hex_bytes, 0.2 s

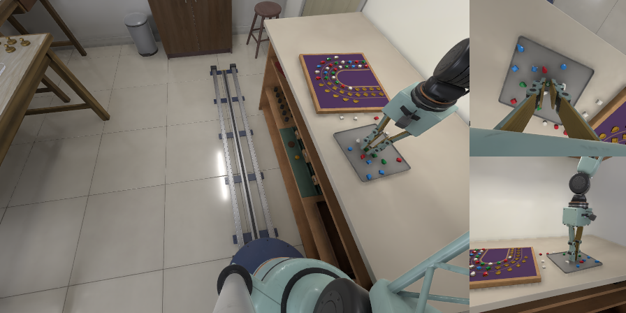R 510 595 361, 0 100 0, -51 0 86, 13. Base. Camera 625, 0 88 47, 100 0 0

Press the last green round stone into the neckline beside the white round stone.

800800800800800800FFF800800800
